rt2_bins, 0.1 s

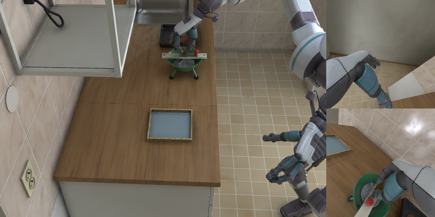R 541 -574 130, 0 1 -100, 97 -24 0, 21, tips 22 36 153, 34 77 154, 9 79 155. L 622 199 219, 67 -46 -59, -45 -88 17, 119, tips 21 14 152, 30 -130 154, 6 -130 154. Base. Camera 1248 832 1216, -28 -67 -68, -91 41 -3

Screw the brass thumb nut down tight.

0 128 128 128 128 128 105 246 127 124 132 129 130 129 129 129 129 128 128 128 128 128 128 0 128 128 128 128 128 128 128 128 128 128 128 128
